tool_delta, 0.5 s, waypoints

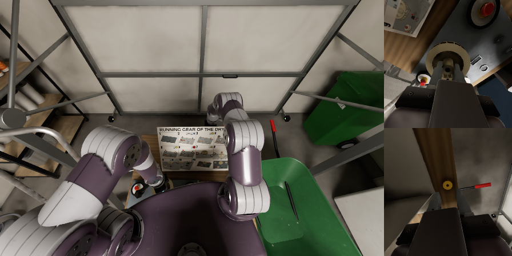R 125 821 547, 1 100 -1, 1 0 100, 39. L -152 767 179, -1 100 1, 49 1 -87, 27. Base. Camera 895, 0 82 58, 100 0 0

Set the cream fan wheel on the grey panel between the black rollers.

R507500525499500498500 L500500499500500500473 B500500500
